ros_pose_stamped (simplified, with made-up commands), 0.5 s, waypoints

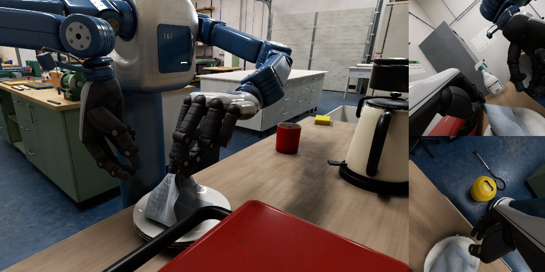R 538 -479 103, 66 20 -72, -71 -12 -69, 20, tips 21 46 177, 33 87 179, 9 87 178, -14 57 94, -31 56 84. L 690 -461 144, 3 -61 -79, -5 79 -61, 0, tips 21 -61 176, 36 -73 179, 9 -71 177, -15 -61 79, -31 -59 72. Camera 989 -747 344, -62 71 -32, 75 66 0
right_pose: {position: {x: 0.5379, y: -0.4795, z: 0.1029}, orientation: {x: -0.718, y: 0.588, z: -0.207, w: 0.311}}
right_gripper: {position: 0.0199}
right_thumb: {thumb_x: 0.0212, thumb_y: 0.0456, thumb_z: 0.1770}
right_index: {index_x: 0.0332, index_y: 0.0867, index_z: 0.1786}
right_middle: {middle_x: 0.0091, middle_y: 0.0870, middle_z: 0.1781}
right_ring: {ring_x: -0.0137, ring_y: 0.0570, ring_z: 0.0935}
right_little: {little_x: -0.0305, little_y: 0.0559, little_z: 0.0842}
left_pose: {position: {x: 0.6896, y: -0.4609, z: 0.1435}, orientation: {x: -0.026, y: 0.946, z: -0.324, w: 0.007}}
left_gripper: {position: 0.0000}
left_thumb: {thumb_x: 0.0213, thumb_y: -0.0610, thumb_z: 0.1762}
left_index: {index_x: 0.0364, index_y: -0.0731, index_z: 0.1789}
left_middle: {middle_x: 0.0094, middle_y: -0.0708, middle_z: 0.1770}
left_ring: {ring_x: -0.0146, ring_y: -0.0608, ring_z: 0.0794}
left_little: {little_x: -0.0312, little_y: -0.0591, little_z: 0.0721}

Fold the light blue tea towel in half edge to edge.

right_pose: {position: {x: 0.5378, y: -0.4794, z: 0.1029}, orientation: {x: -0.718, y: 0.587, z: -0.207, w: 0.311}}
right_gripper: {position: 0.0195}
right_thumb: {thumb_x: 0.0211, thumb_y: 0.0455, thumb_z: 0.1770}
right_index: {index_x: 0.0332, index_y: 0.0866, index_z: 0.1786}
right_middle: {middle_x: 0.0091, middle_y: 0.0871, middle_z: 0.1781}
right_ring: {ring_x: -0.0137, ring_y: 0.0570, ring_z: 0.0936}
right_little: {little_x: -0.0303, little_y: 0.0559, little_z: 0.0843}
left_pose: {position: {x: 0.6992, y: -0.4802, z: 0.1481}, orientation: {x: -0.024, y: 0.945, z: -0.325, w: 0.008}}
left_thumb: {thumb_x: 0.0255, thumb_y: -0.0925, thumb_z: 0.1620}
left_index: {index_x: 0.0293, index_y: -0.0545, index_z: 0.1709}
left_middle: {middle_x: 0.0073, middle_y: -0.0567, middle_z: 0.1695}
left_ring: {ring_x: -0.0150, ring_y: -0.0613, ring_z: 0.0790}
left_little: {little_x: -0.0302, little_y: -0.0585, little_z: 0.0730}
